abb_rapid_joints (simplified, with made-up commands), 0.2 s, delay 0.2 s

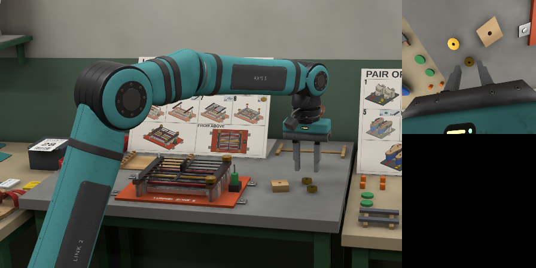R joints 16 20 81 0 79 -28, 826 -221 47, 0 -1 -100, -21 98 -1, 37. Camera -598 -880 598, 79 54 -28, 55 -83 -4
MoveAbsJ [16.0,19.9,80.9,-0.2,78.8,-28.3], v10, fine, tool0;
g_MoveTo 37.3;

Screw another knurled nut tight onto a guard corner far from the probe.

MoveAbsJ [16.0,20.2,82.6,-0.2,76.8,-28.3], v80, fine, tool0;
